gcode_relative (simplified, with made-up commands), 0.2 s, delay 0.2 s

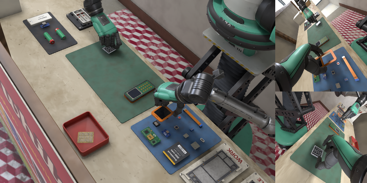R 394 -321 28, -1 -1 -100, -13 99 -1, 29, tips 16 17 107, 16 77 107, 6 43 74, -10 40 66, -22 39 59. L 426 79 68, -1 -1 -100, -8 100 -1, 45, tips 15 -16 124, 24 -76 125, 6 -76 125, -10 -43 57, -21 -41 52. Base. Camera 927 532 886, -42 -51 -75, -81 59 5

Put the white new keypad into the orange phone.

T1 G91 G1 X-1.4 Y0.0 Z-11.6 A0.0 B0.0 C0.0 S28.2
T2 G91 G1 X0.0 Y0.0 Z0.0 A0.0 B0.0 C0.0 S30.8
